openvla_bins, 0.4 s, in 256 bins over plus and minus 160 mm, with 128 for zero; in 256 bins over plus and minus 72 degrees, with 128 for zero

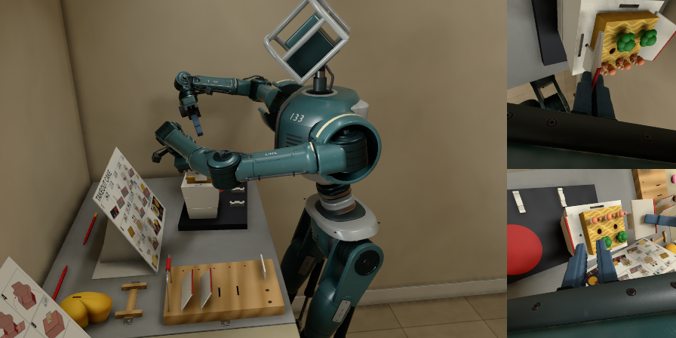R -199 -137 1769, 32 92 -21, -2 -21 -98, 14. L -183 0 1598, 35 50 79, 0 -85 53, 3. Base. Camera 836, -2 -92 -38

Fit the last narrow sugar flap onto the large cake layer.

128 128 128 128 128 128 32 128 129 129 128 128 128 15 128 128 128
